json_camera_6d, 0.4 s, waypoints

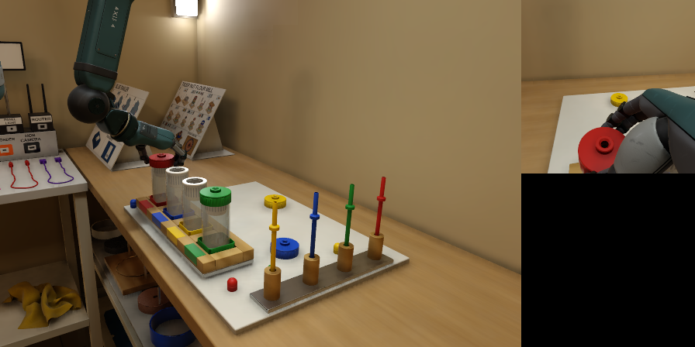R -240 -35 979, -8 55 83, 100 0 9, 53, tips 15 12 124, 22 80 126, 4 81 125. Base. Camera 418, 2 -95 -30
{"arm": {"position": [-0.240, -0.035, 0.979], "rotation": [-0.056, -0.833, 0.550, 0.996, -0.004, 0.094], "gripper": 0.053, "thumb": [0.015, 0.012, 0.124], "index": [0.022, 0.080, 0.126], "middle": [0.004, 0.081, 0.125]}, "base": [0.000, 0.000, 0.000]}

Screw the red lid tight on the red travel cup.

{"arm": {"position": [-0.240, -0.035, 0.982], "rotation": [-0.257, -0.668, 0.698, 0.956, -0.072, 0.284], "gripper": 0.067, "thumb": [0.015, 0.006, 0.124], "index": [0.021, 0.087, 0.126], "middle": [0.004, 0.087, 0.125]}, "base": [0.000, 0.000, 0.000]}
